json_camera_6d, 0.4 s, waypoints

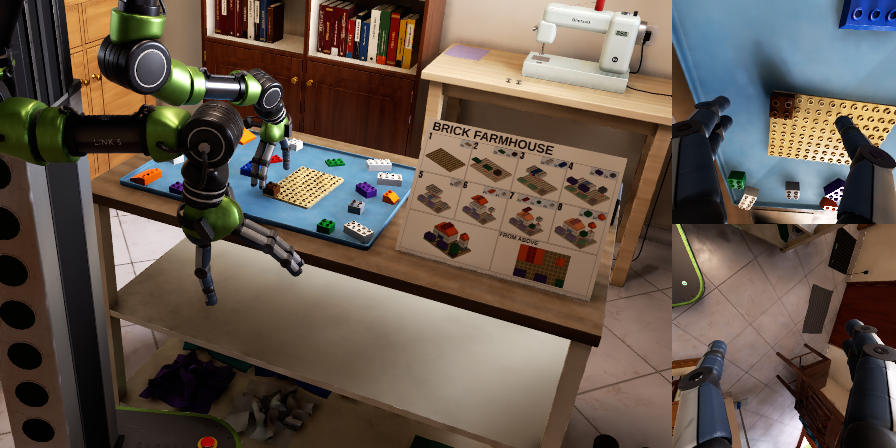R -126 84 1064, 45 80 40, 89 -36 -29, 126, tips 0 -75 146, 12 74 147, -12 74 147. L -154 -126 1743, -9 89 45, 44 -37 82, 117, tips 0 68 146, 12 -66 147, -12 -66 147. Base. Camera 817, 7 -87 -49
{"right": {"position": [-0.126, 0.084, 1.064], "rotation": [0.086, -0.481, 0.872, 0.887, -0.362, -0.287], "gripper": 0.126, "thumb": [0.000, -0.075, 0.146], "index": [0.012, 0.074, 0.147], "middle": [-0.012, 0.074, 0.147]}, "left": {"position": [-0.154, -0.126, 1.743], "rotation": [-0.893, -0.271, 0.360, 0.442, -0.370, 0.817], "gripper": 0.117, "thumb": [0.000, 0.068, 0.146], "index": [0.012, -0.066, 0.147], "middle": [-0.012, -0.066, 0.147]}, "base": [0.000, 0.000, 0.000]}

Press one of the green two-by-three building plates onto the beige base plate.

{"right": {"position": [-0.126, 0.084, 1.064], "rotation": [0.086, -0.481, 0.873, 0.887, -0.362, -0.287], "gripper": 0.126, "thumb": [0.000, -0.075, 0.146], "index": [0.012, 0.074, 0.147], "middle": [-0.012, 0.074, 0.147]}, "left": {"position": [-0.098, -0.191, 1.787], "rotation": [-0.980, -0.155, 0.123, 0.180, -0.445, 0.877], "gripper": 0.085, "thumb": [0.000, 0.050, 0.146], "index": [0.012, -0.049, 0.147], "middle": [-0.012, -0.048, 0.147]}, "base": [0.000, 0.000, 0.000]}
